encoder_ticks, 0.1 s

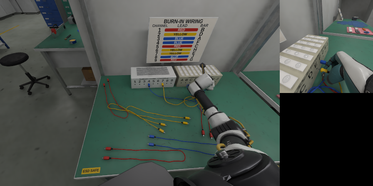R joints 16 48 67 1 -62 118, 458 -724 874, 55 -20 -81, -34 -94 0, 2, tips 16 33 124, 16 57 124, 7 45 63, -10 43 56, -22 42 51. Torso joints 334. Base. Head -25 44. Camera 87 -41 1435, 62 -30 -73, -42 -91 2
2229,2594,2808,2060,1342,3390,2,16,33,124,16,57,124,7,45,63,-10,43,56,-22,42,51,334,0,0,2048,1763,2549

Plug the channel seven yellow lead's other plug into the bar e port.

2247,2586,2788,2055,1355,3375,0,16,43,121,17,48,121,7,45,63,-10,43,56,-22,42,51,334,0,0,2048,1765,2549
